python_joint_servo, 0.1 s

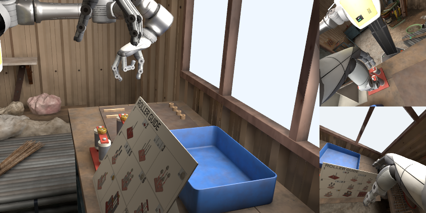R joints 66 82 -28 98 -101 91 -147, 596 -373 470, 0 0 -100, 100 -7 0, 104, tips 9 -10 133, 25 112 135, 7 113 135, -11 113 131. L joints 84 39 -65 82 127 -99 -92, 598 78 269, -1 0 -100, 92 40 -1, 53, tips 13 -16 134, 26 -85 135, 7 -86 136, -11 -44 72. Torso joints 782. Base. Camera 715 -1089 569, 0 94 -33, 100 1 4
right.servo_j([1.155, 1.433, -0.496, 1.704, -1.755, 1.592, -2.569])
right.gripper.move(0.104)
right.move_thumb(0.009, -0.010, 0.133)
right.move_index(0.025, 0.112, 0.135)
right.move_middle(0.007, 0.113, 0.135)
right.move_ring(-0.011, 0.113, 0.131)
left.servo_j([1.464, 0.681, -1.143, 1.425, 2.225, -1.735, -1.608])
left.gripper.move(0.053)
left.move_thumb(0.013, -0.016, 0.134)
left.move_index(0.026, -0.085, 0.135)
left.move_middle(0.007, -0.086, 0.136)
left.move_ring(-0.011, -0.044, 0.072)
torso.move(0.782)
base.move(0.000, 0.000, 0.000)

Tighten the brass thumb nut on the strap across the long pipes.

finish()
